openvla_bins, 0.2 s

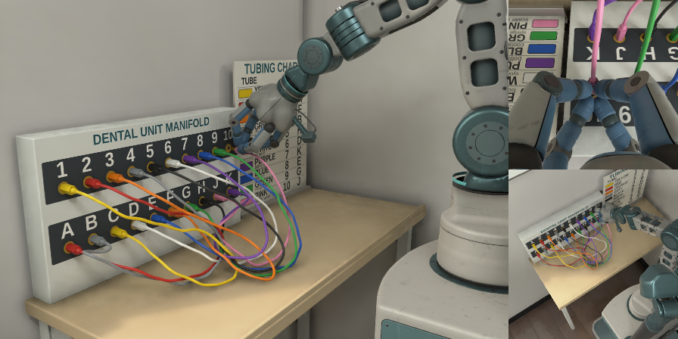R -23 -58 1097, -57 60 57, -82 -42 -38, 6, tips 0 -14 156, 15 0 156, 0 11 153, -9 0 153. Camera 1212, -1 -97 -23

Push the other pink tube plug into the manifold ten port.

125 128 130 128 128 128 0 128 128 128 128 128 128 128 128 128 128 128 128
